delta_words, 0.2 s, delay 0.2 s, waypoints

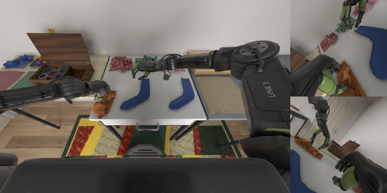R -50 428 444, -53 85 5, -84 -53 8, 21, tips 15 29 124, 21 65 125, 4 65 125, -12 65 122, -27 67 109. L -229 458 328, 0 100 4, -17 4 -98, 42, tips 15 -18 125, 21 -75 126, 4 -75 126, -13 -76 122, -27 -78 109. Base. Head 0 55. Camera 1292, 0 82 57, 100 0 0

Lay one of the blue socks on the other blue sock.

R right 1 away 1 cw 1 open 1t500500500i500500500m500500500r500500500l500500500 L right 3 away 9 tipaway 5 tipright 1 close 1t500499500i500500500m500500500r500501500l500500500 B500500500 E499500
